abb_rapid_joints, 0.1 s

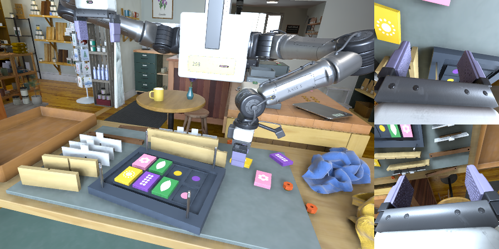R joints 118 57 -95 108 -70 102 -128, 460 -300 426, 0 0 -100, 0 -100 0, 94. L joints 95 36 -120 112 83 -63 -23, 454 156 102, 0 0 -100, 99 -17 0, 84. Torso joints 535. Base. Camera 1085 98 454, -91 -17 -39, -21 98 6
T_ROB_R: MoveAbsJ [118.0,57.1,-95.4,107.9,-69.7,102.5,-127.6], vmax, fine, tool0;
T_ROB_R: g_MoveTo 94.0;
T_ROB_L: MoveAbsJ [95.1,35.8,-120.3,112.3,83.3,-63.2,-22.9], vmax, fine, tool0;
T_ROB_L: g_MoveTo 84.3;
Set_torso [534.8];
Set_base [0.0,0.0,0.0];

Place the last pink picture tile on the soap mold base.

T_ROB_R: MoveAbsJ [118.0,57.1,-95.4,108.0,-69.7,102.4,-127.5], vmax, fine, tool0;
T_ROB_L: MoveAbsJ [94.1,42.9,-122.9,113.6,80.2,-61.3,-27.6], vmax, fine, tool0;
Set_base [0.2,0.0,0.0];
